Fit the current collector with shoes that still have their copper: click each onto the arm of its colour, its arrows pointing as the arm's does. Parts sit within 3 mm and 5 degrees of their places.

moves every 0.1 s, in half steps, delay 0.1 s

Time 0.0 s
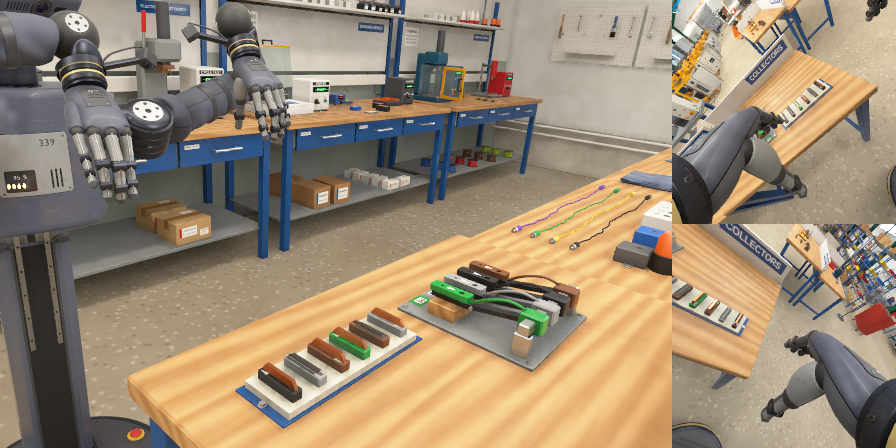C521 R423559434500600500561500421096t515488623i521606624m504606625r487607622l472604602e348519400 L463549506500600500439500579096t515512623i521394624m504394625r487393622l472396602e446535598

hold
B500500505
B500500518
B500500537
L501500504 B500500553
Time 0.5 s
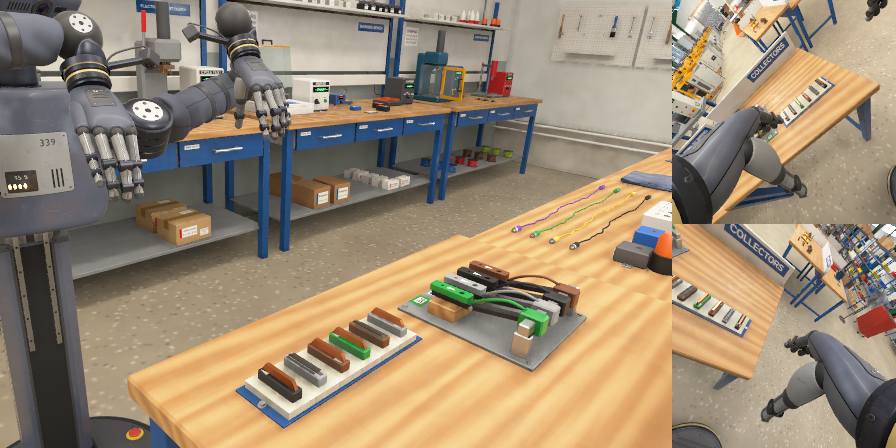C521 R427559437500600500565500424096t515488623i521606624m504606625r487607622l472604602e354519400 L463549511500600501435500576096t515512623i521394624m504394625r487393622l472396602e441535603

R502500506 B500500562
B500500566
L498500501 B500500564
B500500556
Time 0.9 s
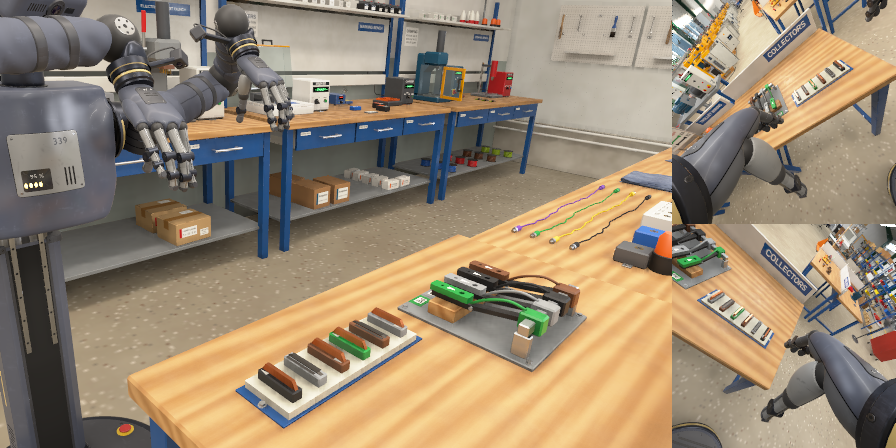C521 R440559455500600500579500438096t515488623i521606624m504606625r487607622l472604602e375519404 L461549535500600500421500562096t515512623i521394624m504394625r487393622l472396602e422535620

B500500543
B500500527
L500498497 B502500511
R499500496 L501498494 B510500505
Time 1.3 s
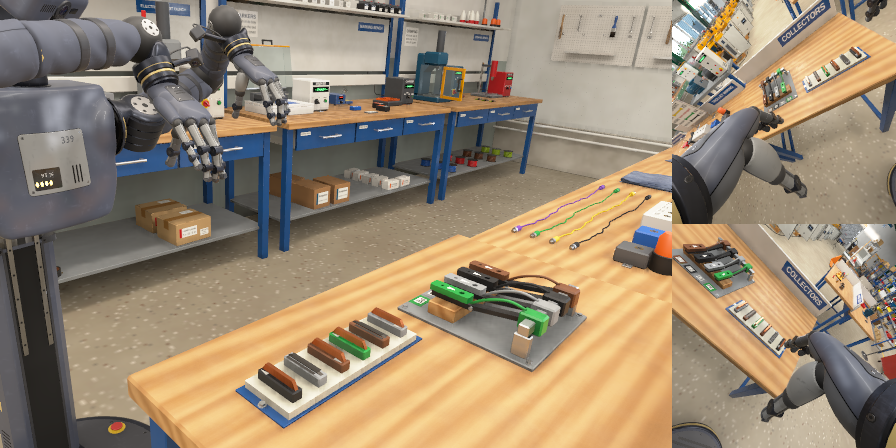C521 R445559464500600500584500445096t515488623i521606624m504606625r487607622l472604602e385519407 L458549545500600500416500554096t515512623i521394624m504394625r487393622l472396602e412535626

B522500509
B536501518
B548501525
L510504500 B557501528
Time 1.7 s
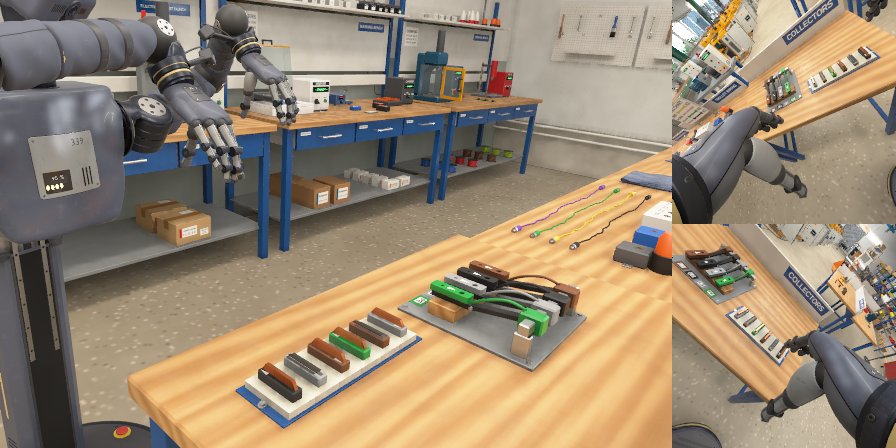C521 R458558461500600500586500450096t515488623i521606624m504606625r487607622l472604602e402519401 L468548543500600500414500550096t515512623i521394624m504394625r487393622l472396602e419535622

B561502530
B561502532
B557502529
B550501524
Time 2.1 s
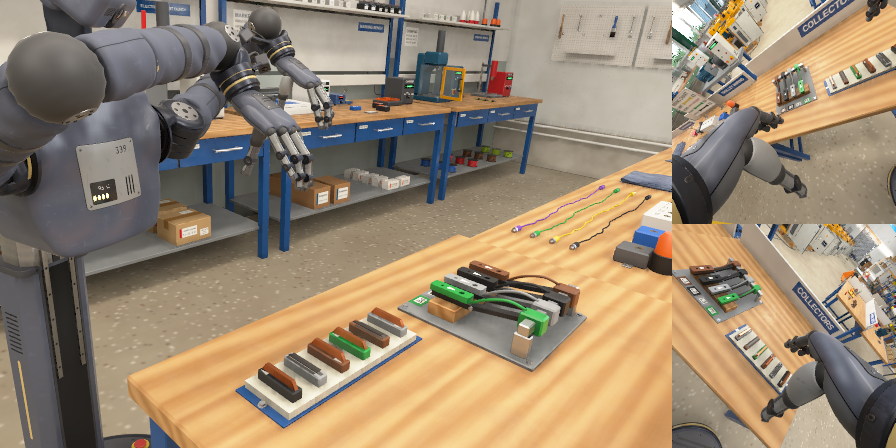C521 R486559458500600500591500458096t515488623i521606624m504606625r487607622l472604602e434519394 L488549540500600500409500542096t515512623i521394624m504394625r487393622l472396602e430535615

R497498502 B541501519
B529500514
L493498500 B514500507
hold
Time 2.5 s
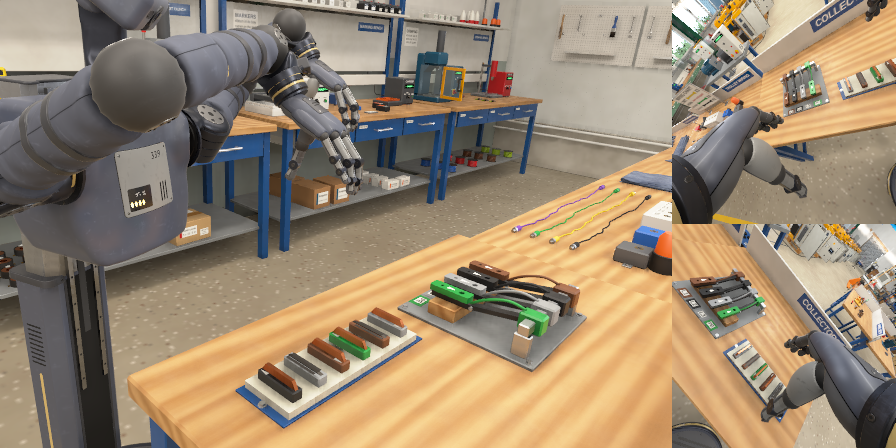C521 R500559457499600500592501462096t515488623i521606624m504606625r487607622l472604602e450519391 L499549540499600500408499538096t515512623i521394624m504394625r487393622l472396602e437535611

hold
hold
hold
L508502497
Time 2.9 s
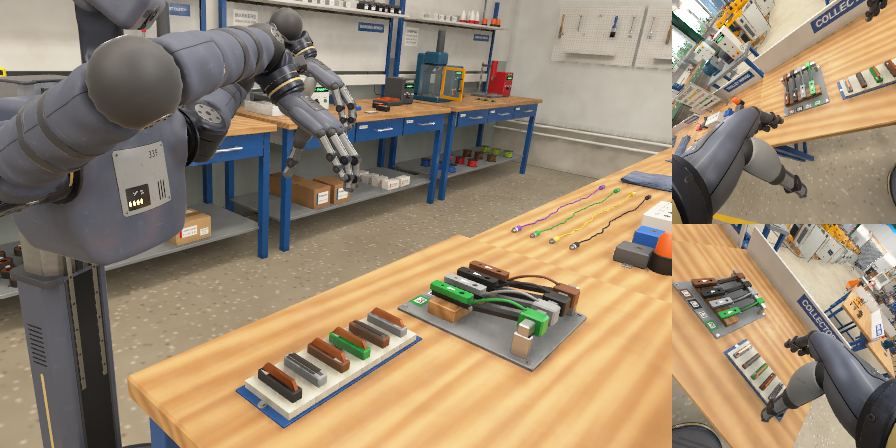C521 R498559458500600500592500462096t515488623i521606624m504606625r487607622l472604602e450519391 L496548540500600500408500538096t515512623i521394624m504394625r487393622l472396602e437535611

hold
hold
hold
hold
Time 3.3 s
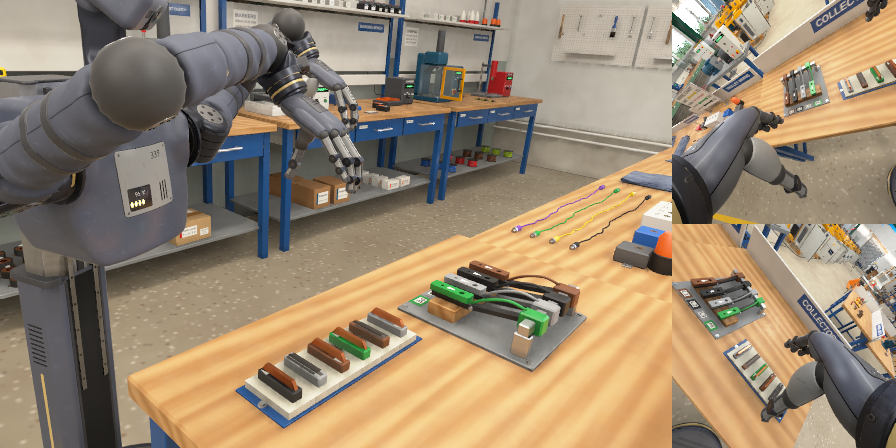C521 R498559458500600500592500462096t515488623i521606624m504606625r487607622l472604602e450519391 L497549540500600500408500538096t515512623i521394624m504394625r487393622l472396602e437535611

hold
hold
Li501500500r500513502l500503502
Li502500500m501500500r501546492l502524507
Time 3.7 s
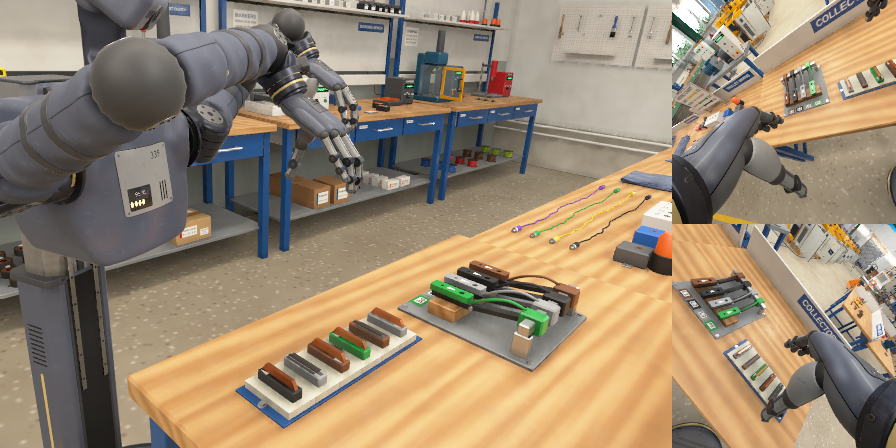C521 R499559458500600500592500462096t515488623i521606624m504606625r487607622l472604602e450519391 L497549540500600500408500538096t515512623i521394624m504394625r487396622l472396603e437535611

Li502500500m502500500r502561468l506556494
Lr502548450l507560465
Lr502521459l504536454
Lr501504480l501508468
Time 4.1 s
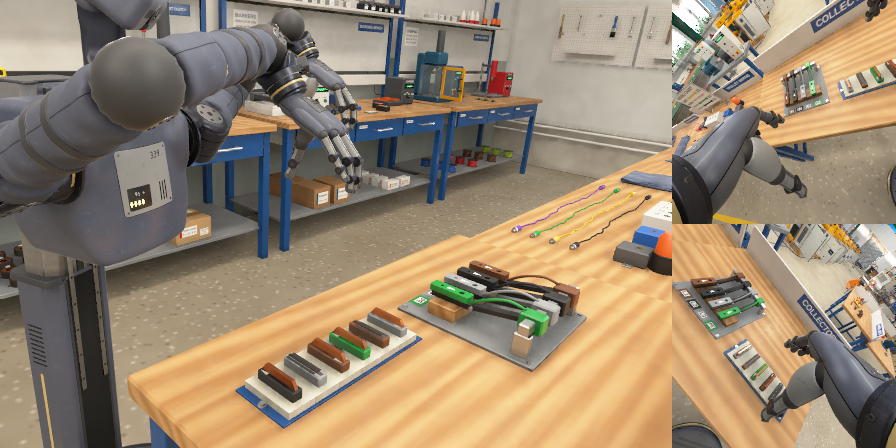C521 R498559458500600500592500462096t515488623i521606624m504606625r487607622l472604602e450519391 L497549540500600500408500538096t515512623i523394624m506394625r490460576l479462574e437535611

Ll500499486
Lr500500495l501499494
Lr500499495e518514501
Lr500500498e545536503
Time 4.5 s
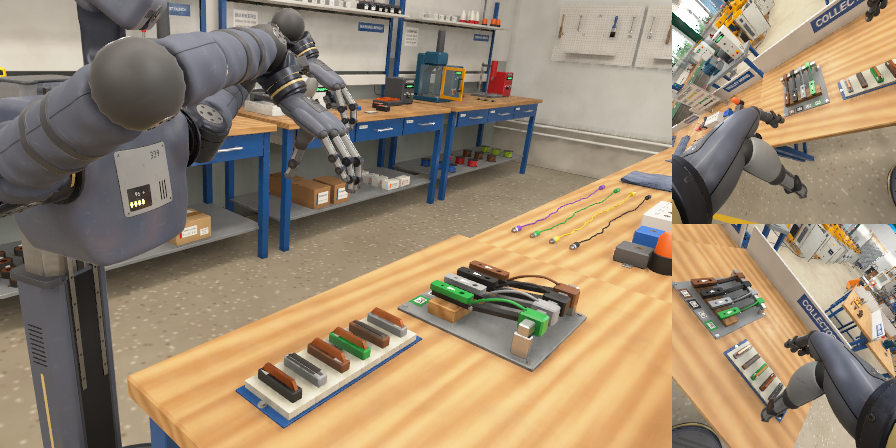C521 R498559458500600500592500462096t515488623i521606624m504606625r487607622l472604602e450519391 L497549540500600500408500538096t515512623i523394624m506394625r490460568l479461560e438536612

Lr500500499e558546501
Lr500500499e560546497
Le562546493
Le560542490
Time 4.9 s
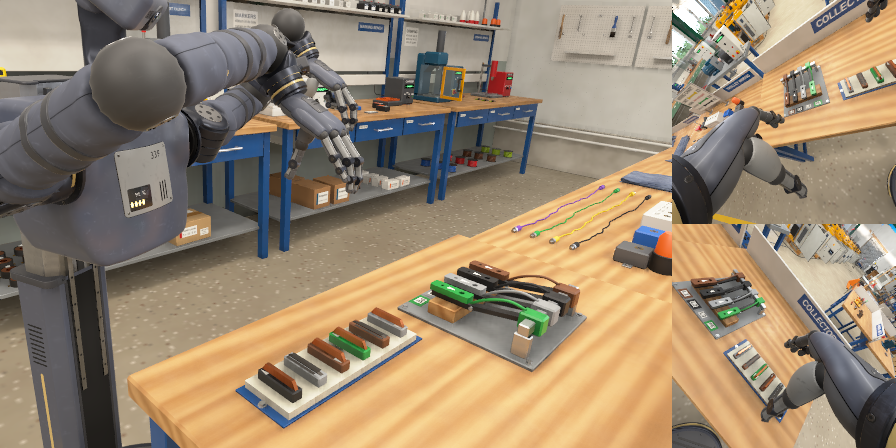C521 R499559458500600500592500462096t515488623i521606624m504606625r487607622l472604602e450519391 L497549540500600500408500538096t515512623i523394624m506394625r490460567l479461559e451546611

Le549532488
Le536522491
Le527514492
Le519510495
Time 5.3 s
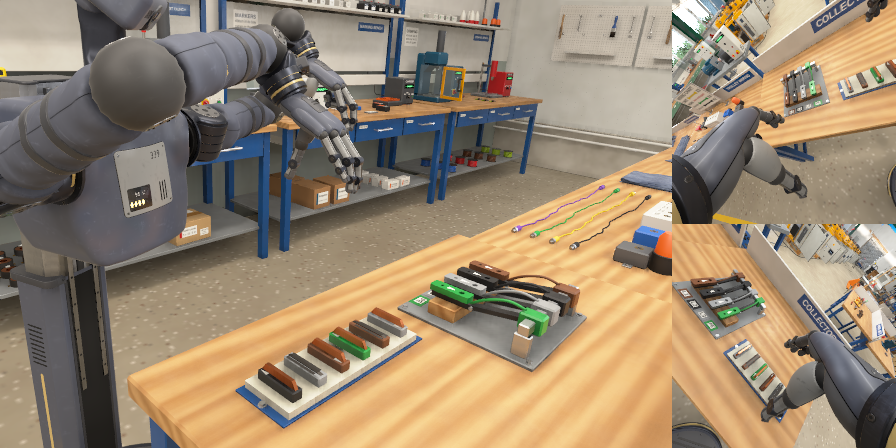C521 R498559458500600500592500462096t515488623i521606624m504606625r487607622l472604602e450519391 L497549540500600500408500538096t515512623i523394624m506394625r490460566l479461559e459551609

R499500498 L499502496500502500500t500495501i500508501m500505500
R494498489e490494490 L501506484500508500500t500488501i500515501m500512500
R489496476e477484480 L505514466500518500500t500488501i501514500m500512500
R480494455e461480462 L509524443500532500500t500487500i501511500m500512500
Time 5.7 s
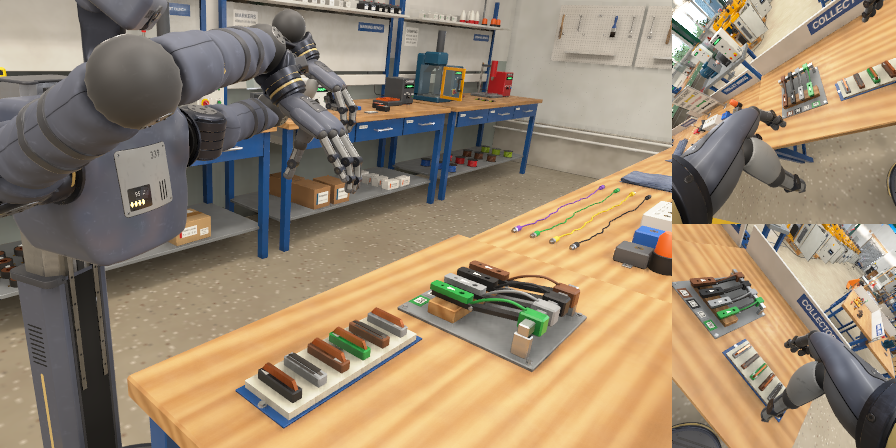C521 R497558456500600500592500461096t515488623i521606624m504606625r487607622l472604602e448518389 L498550537500600500410500544080t515502624i523409625m506404625r490460566l479461559e462553608

R473490435 L512532420500544500500t500488500i500512500m500512500
R466488415 L515540401500554500500t500487500i500513500m500512500e573522457
R459484400 L516546389500560500500t500488500i500512500m500512500e586524447
R451482386 L515548385500562500500t500489500i500512500m500512500e589532432
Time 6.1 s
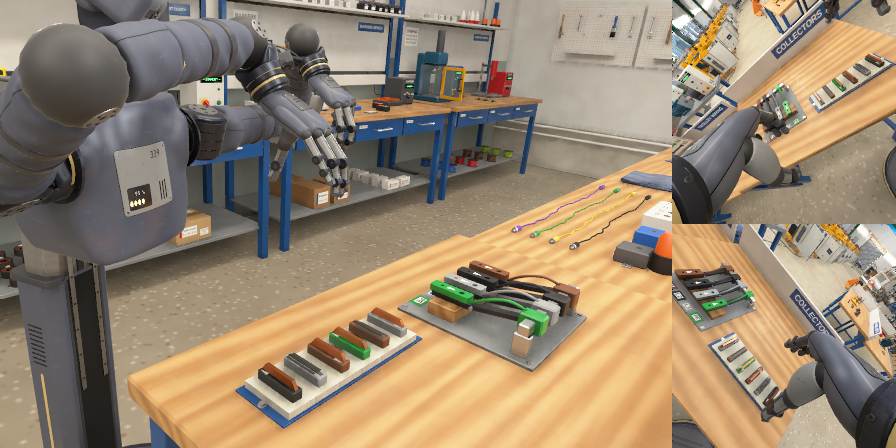C521 R489555436500600500592500462096t515488623i521606624m504606625r487607622l472604602e435518374 L502560514500600501438499578047t515485624i524425625m506421625r490460566l479461559e478557599

R447480377 L515546385499562498500t500490500i500505500m500512500e589542419
R443480370 L517546387499562498500t500491500i500505500m500505500e582544413
R442480368 L517548387500562500500t500497500i500503500m500505500e574542403
R445482371 L517548387500562500500t500497500m500504500
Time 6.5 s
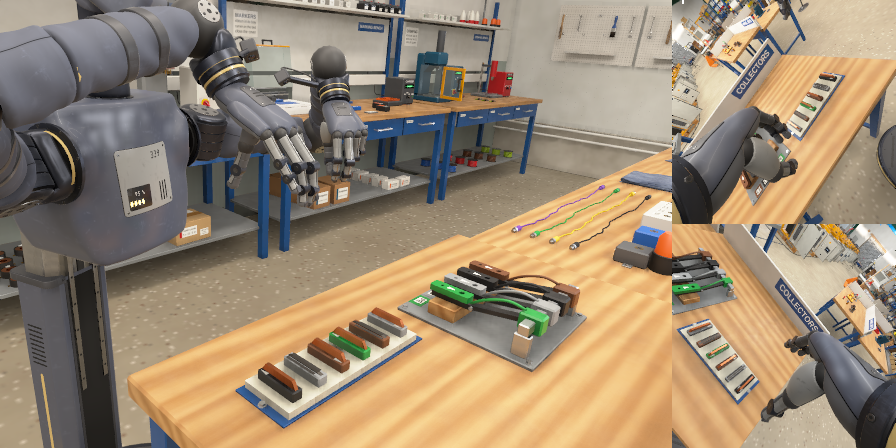C521 R479552411500600500592500462096t515488623i521606624m504606625r487607622l472604602e412526356 L505569492500600501474499597031t515476624i524431625m506429625r490460566l479461559e496566580

R448482376 L517548387497564500500t500495499i500503499m500504499
R451482386 L518548388497564500500t501481495i499509498m500509497r500500497l500500498
R455484398 L518548388499562498500t500495499i500503499m500503499r500500499l500501500
R463486415 L518548388499562498500t501489497i499505499m500506498r500499498l500500499
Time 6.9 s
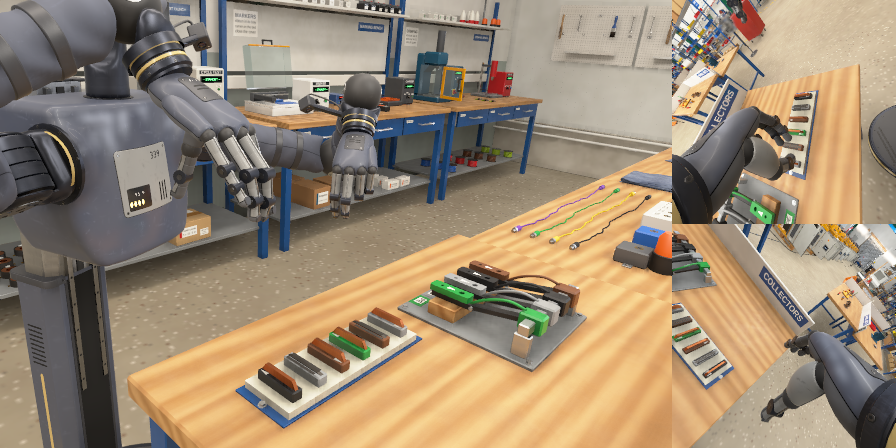C521 R469548386500600500592500462096t515488623i521606624m504606625r487607622l472604602e391536348 L509579468500600501521500598011t516464622i523438624m506437623r490460565l479461558e507574555

R471490432 L516546389499562498500t499510503i500495502m500495502r500500501l500500501
R480492455 L516542399499556498500i500495501l500500501
R489496473 L513536415499548498500
R494498489e486498501 L510528437499536498500
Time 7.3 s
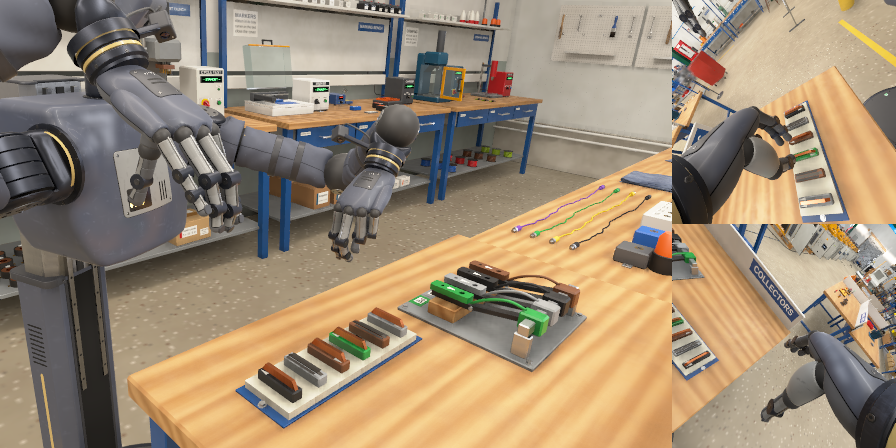C521 R464547375500600500592500462096t515488623i521606624m504606625r487607622l472604602e383540347 L512589446500600501559500580025t515473625i523433625m506433625r490460566l479461559e510576530

L507518460499524498500
L504508482
hold
hold
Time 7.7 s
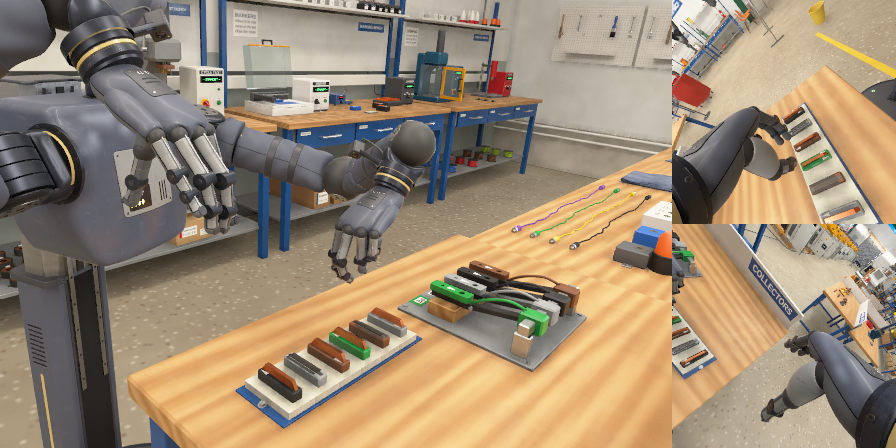C521 R464546375500600500592500462096t515488623i521606624m504606625r487607622l472604602e382540348 L514591440500600500568500574026t514474625i523433625m506433625r490460566l479461559e510576522

L500498503500500500500
hold
L500500500
L500504500
L500516500
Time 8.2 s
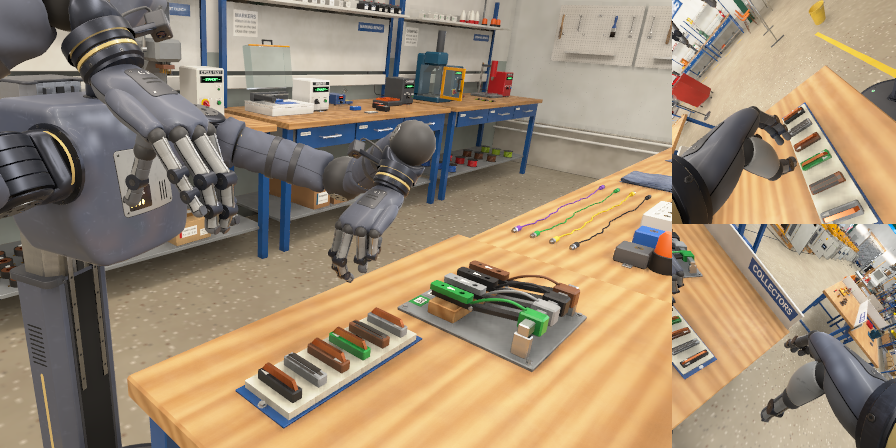C521 R464546375500600500592500462096t515488623i521606624m504606625r487607622l472604602e382540348 L514591440500600501568500573026t514474625i523433625m506433625r490460566l479461559e510576523

L501532502
L503552500
L503568500
L501582502
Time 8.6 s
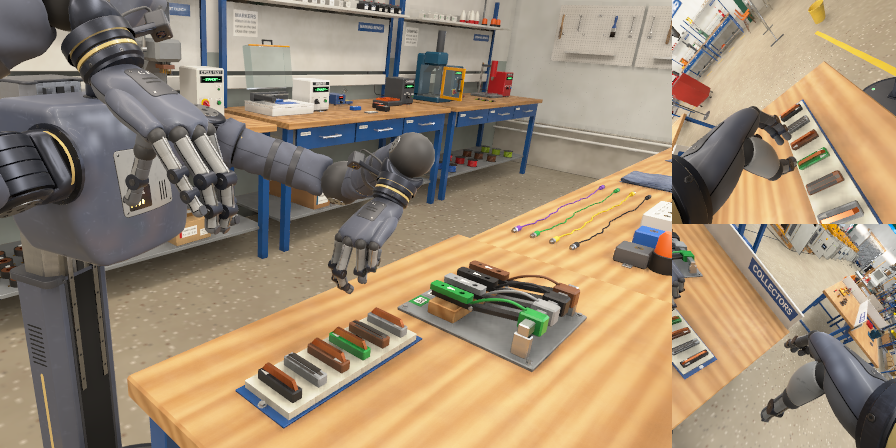C521 R464546375500600500592500462096t515488623i521606624m504606625r487607622l472604602e382540348 L514599440500600501568500573026t514474625i523433625m506433625r490460566l479461559e508581524

L501588502500502500500e489536516
L501580502
L501564502
L500546500
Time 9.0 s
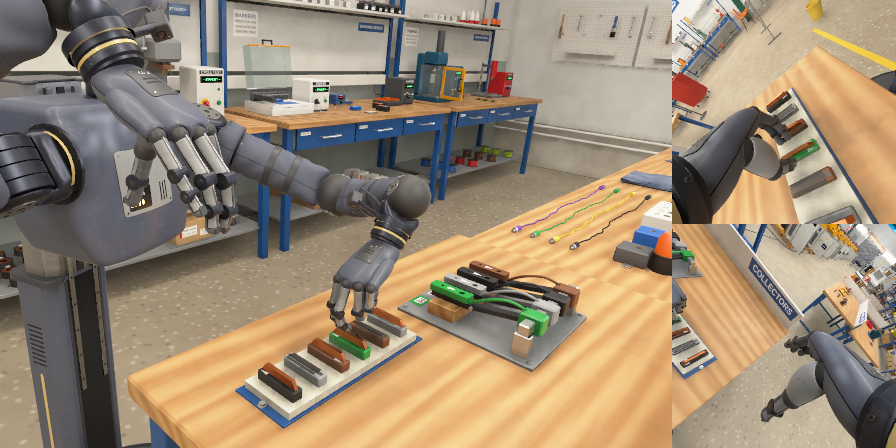C521 R464546375500600500592500462096t515488623i521606624m504606625r487607622l472604602e382540348 L514617441500600501569500573026t514474625i523433625m506433625r490460566l479461559e506589526

L500534500
L500522500
L500512500
L500504500
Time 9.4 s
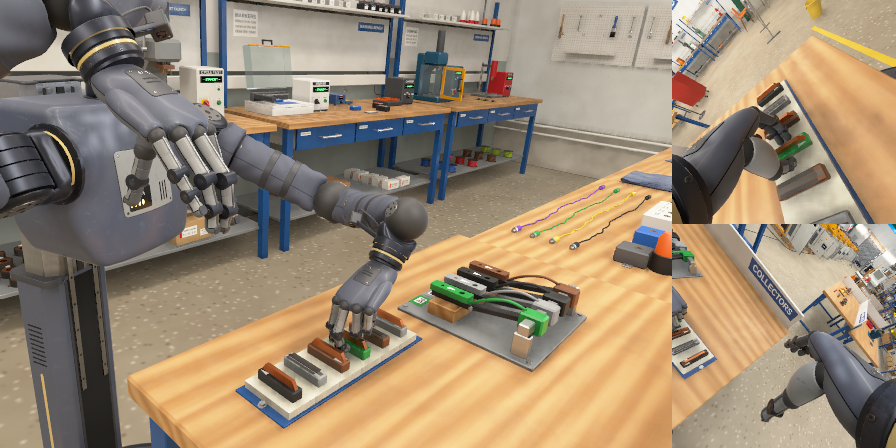C521 R464546375500600500592500462096t515488623i521606624m504606625r487607622l472604602e382540348 L514624441500600501569500573026t514474625i523433625m506433625r490460566l479461559e505591527

hold
hold
Lt501497500m500501500
Lt501493500i500504501m500505500
hold
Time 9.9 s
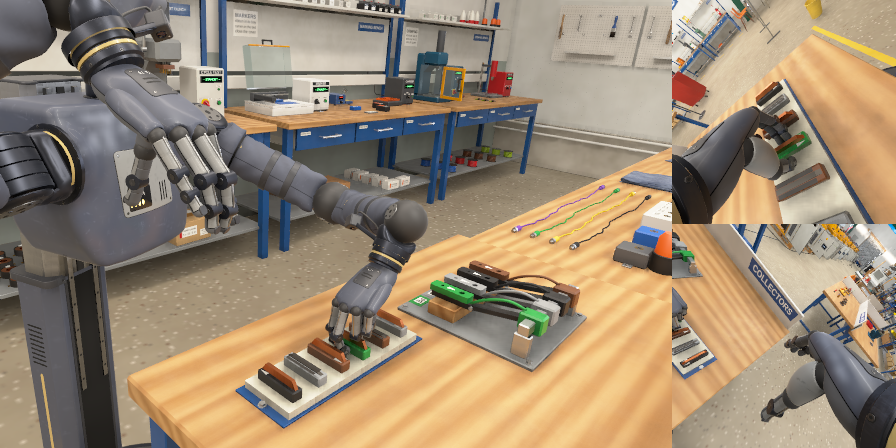C521 R464546375500600500592500462096t515488623i521606624m504606625r487607622l472604602e382540348 L514624441500600501568500573020t515470625i523434626m506435626r490460566l479461559e505591527

Lt500494500i500505500m500505500
Lt500499500i500507500m500501500
Lt500494498i500504499m500503499
Lt501485495i499507497m500506497r500499498l500499498
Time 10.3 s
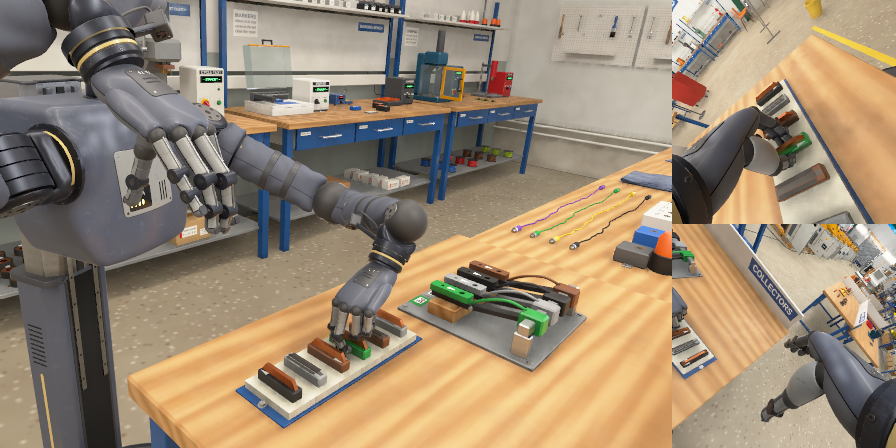C521 R464546375500600500592500462096t515488623i521606624m504606625r487607622l472604602e382540348 L514624441500600500568500573017t515469625i524438626m506437626r490460566l479461559e505591527

Lt502477492i498509496m500510496r500500497l501500497
Lt502477491i498511496m500510495r500500497l501500497
L500490500t502478492r500500497l501499498
L500474500r500500497l501500498
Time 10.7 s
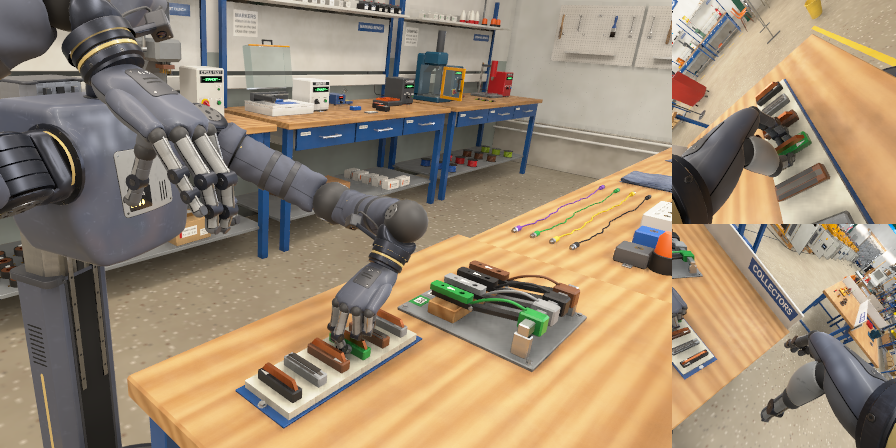C521 R464546375500600500592500462096t515488623i521606624m504606625r487607622l472604602e382540348 L514623441500600501568500573014t515467624i523437625m506437625r490460562l479460556e505591527

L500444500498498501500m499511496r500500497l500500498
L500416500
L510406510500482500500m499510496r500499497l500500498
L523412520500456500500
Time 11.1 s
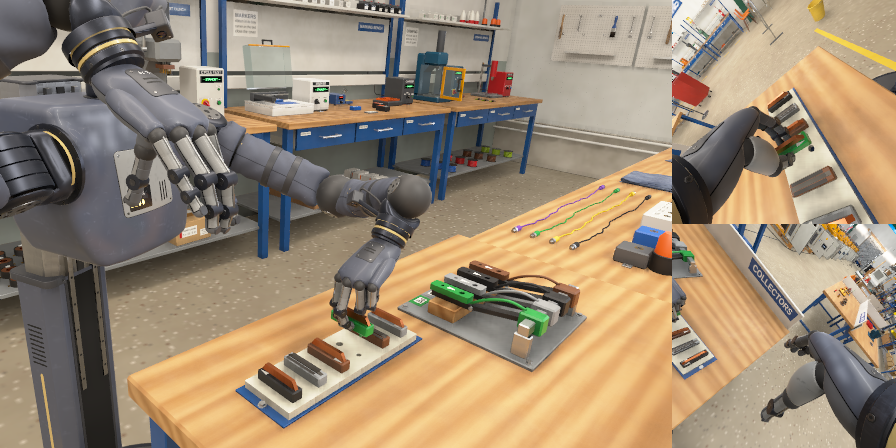C521 R464546375500600500592500462096t515488623i521606624m504606625r487607622l472604602e382540348 L515608441500600500564500577014t515467624i523437625m506437625r490460559l479460554e508585527

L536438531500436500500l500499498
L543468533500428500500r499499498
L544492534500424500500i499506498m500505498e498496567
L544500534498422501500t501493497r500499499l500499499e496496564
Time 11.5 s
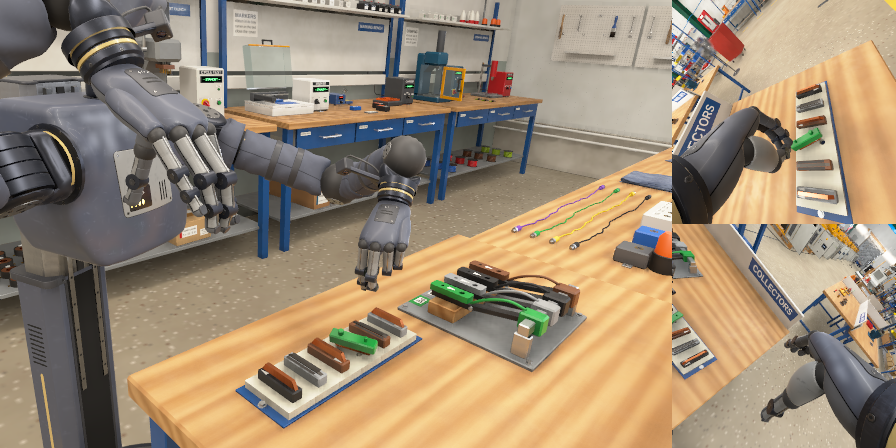C521 R464546375500600500592500462096t515488623i521606624m504606625r487607622l472604602e382540348 L524599448500600500518500598000t516453620i522444623m505446622r490459557l478459552e508582540

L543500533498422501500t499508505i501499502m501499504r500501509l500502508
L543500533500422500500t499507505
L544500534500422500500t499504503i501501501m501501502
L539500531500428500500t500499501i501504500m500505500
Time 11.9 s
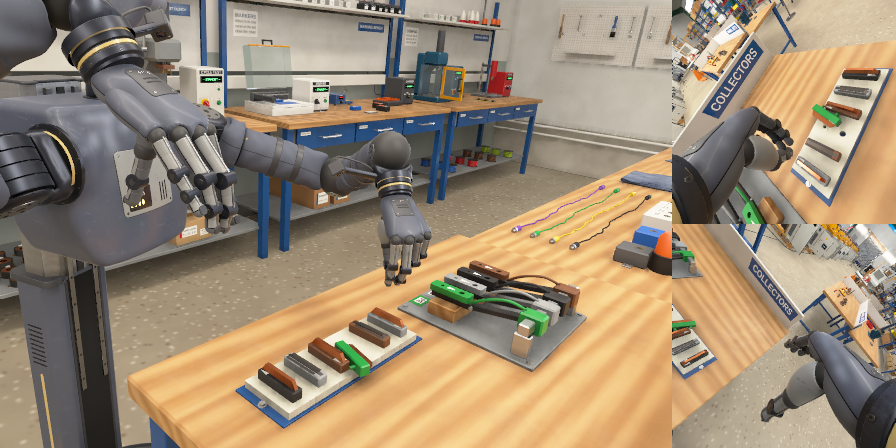C521 R464546375500600500592500462096t515488623i521606624m504606625r487607622l472604602e382540348 L534599456500600499455501589000t515459624i524444625m507446625r490460565l478461560e507581550

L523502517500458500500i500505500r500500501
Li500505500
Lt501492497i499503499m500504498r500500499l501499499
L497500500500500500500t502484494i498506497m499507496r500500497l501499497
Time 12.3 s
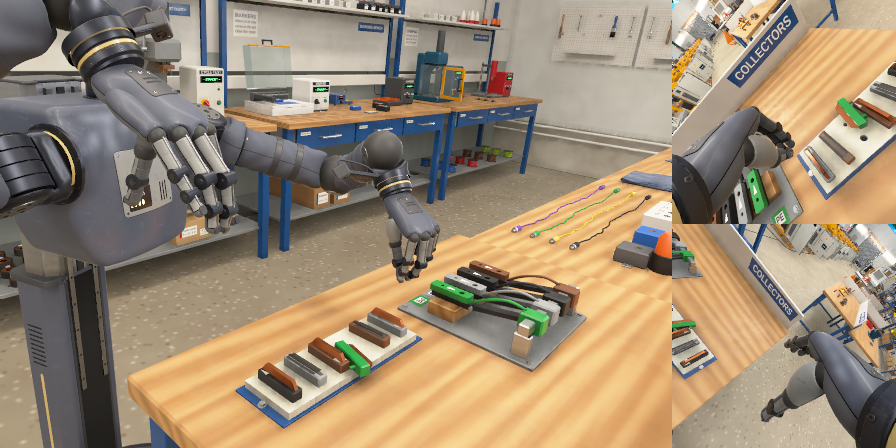C521 R464546375500600500592500462096t515488623i521606624m504606625r487607622l472604602e382540348 L536599458500600499445501583000t515458625i524448626m506448626r490460566l478461560e506581551

Lt501490496i499503498m499505497
Lt500496499i500501500m500502499r500500497l501500497
Ll500500498
L495500494496500505500t500508502i501490502m501491502l500500499
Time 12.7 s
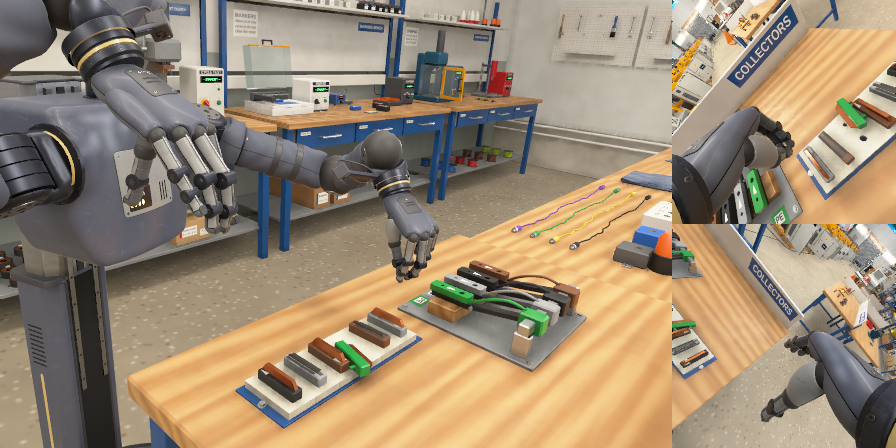C521 R464546375500600500592500462096t515488623i521606624m504606625r487607622l472604602e382540348 L536599458500600499445501583000t515457624i524447626m506449625r490460562l479461556e506581551

L490498487491500514500t499534503i502469503m501466504r500500502l500500502
L480496470480502533500t500552499i501452500m501455502l500500503
L470494455469502549500t500546497i500459497m499458498
L464496447465502557500i498477495m499475496r500500502l500500502
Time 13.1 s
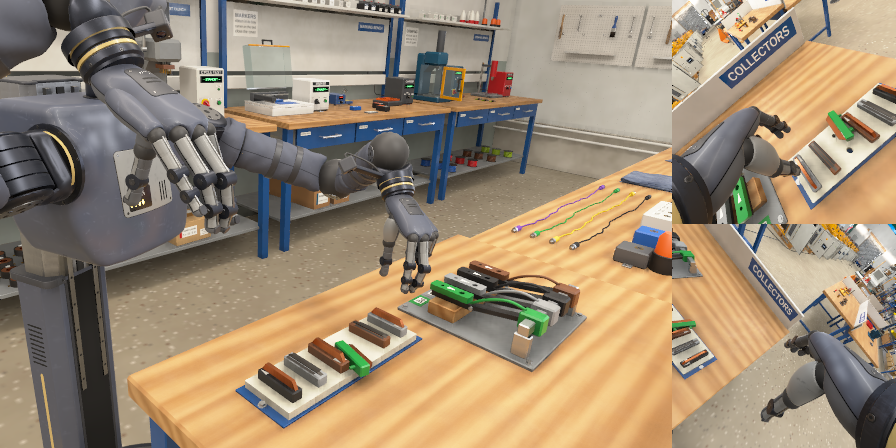C521 R464546375500600500592500462096t515488623i521606624m504606625r487607622l472604602e382540348 L531599451478596485445500584084t515502626i525402627m507405628r490460564l479461558e506585548

L462498446464502558500m499489497r500500502
L460502445465502557500
L462510446467502553500
L464536452476500538500
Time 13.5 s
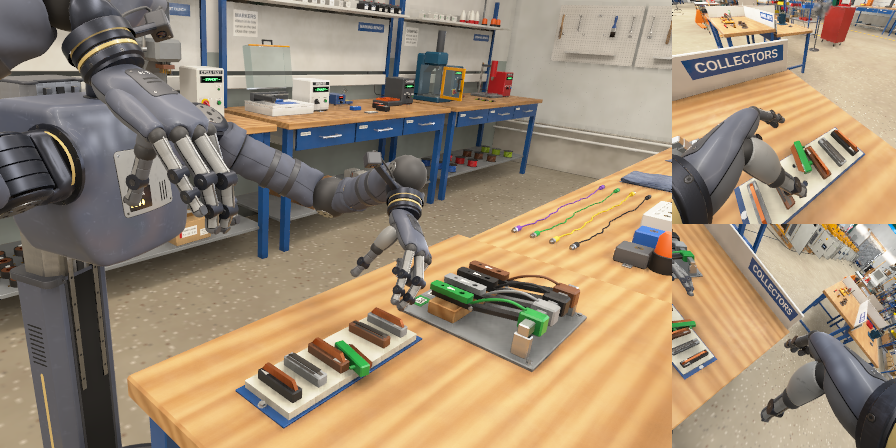C521 R464546375500600500592500462096t515488623i521606624m504606625r487607622l472604602e382540348 L521598438442573464447500585096t515512623i524394624m506394625r490460566l478461559e502596542

L468562459487500520500
L475558471495500506500
L485538484
L494518492
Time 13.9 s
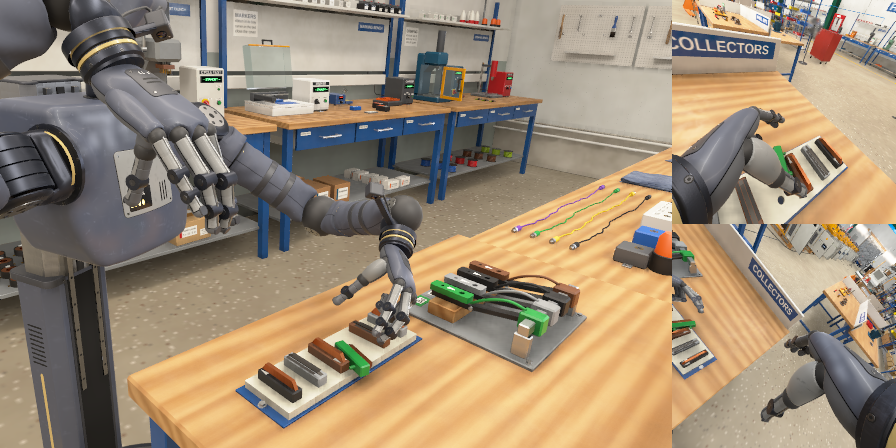C521 R464546375500600500592500462096t515488623i521606624m504606625r487607622l472604602e382540348 L516609431436565459447500585096t515512623i524394624m506394625r490460566l478461560e498604538

L499506498500500500500
hold
hold
hold
hold
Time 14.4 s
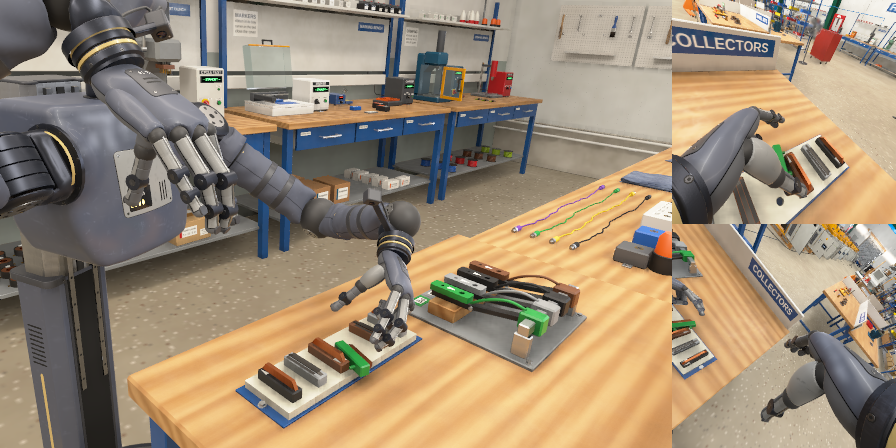C521 R464546375500600500592500462096t515488623i521606624m504606625r487607622l472604602e382540348 L516610431435565459447500585096t515512623i524394624m506394625r490460566l478461559e498604538

Li498500500m499513500
Li495500500m498539491
Li493500500m499556468
Li493501500m501545454
Li496501500m502522461
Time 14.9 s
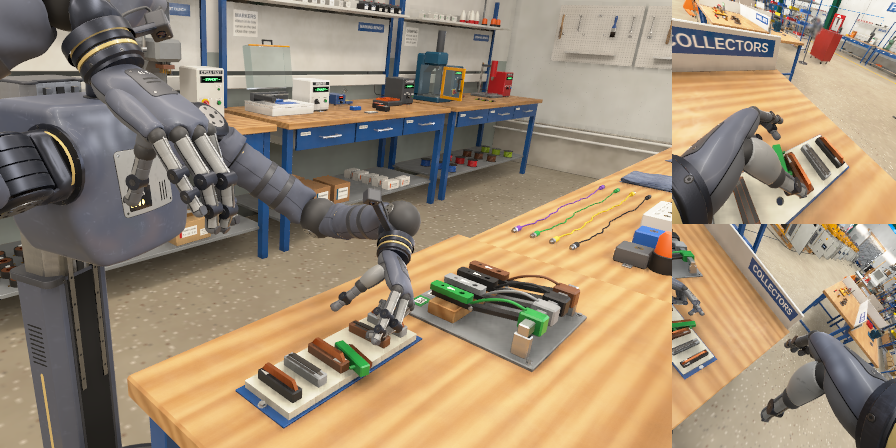C521 R464546375500600500592500462096t515488623i521606624m504606625r487607622l472604602e382540348 L516610431435565459447500585078t515512623i518394624m505445604r490460566l478461559e498604538

hold
hold
Lm500500498
hold
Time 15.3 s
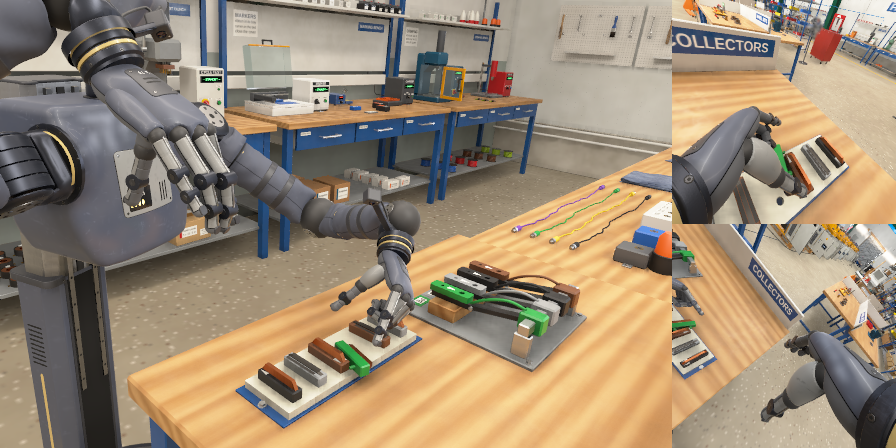C521 R464546375500600500592500462096t515488623i521606624m504606625r487607622l472604602e382540348 L516610431436565459447500585072t515512623i515395624m506456574r490460566l478461559e498604538

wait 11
L500520500
L500540500501498502500
L498548501
L500544500
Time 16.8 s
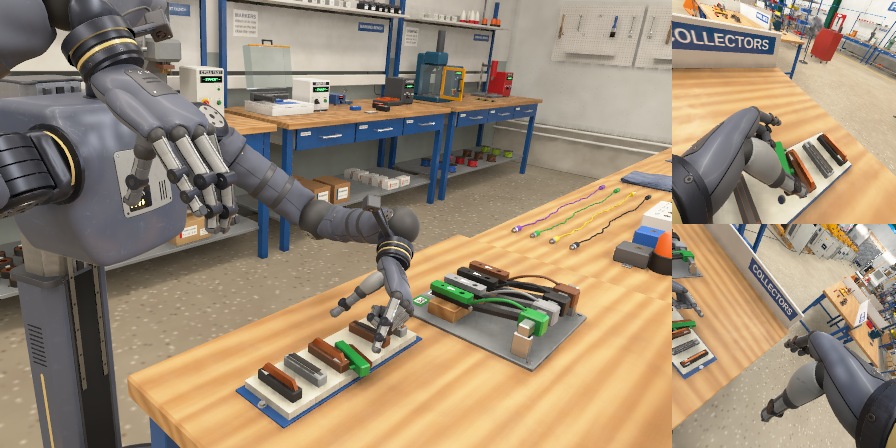C521 R464546375500600500592500462096t515488623i521606624m504606625r487607622l472604602e382540348 L516615431435564459446499584072t515512623i515395624m506456574r490460566l478461560e496607538

L500542500
L500534500
L500526500
L500520500
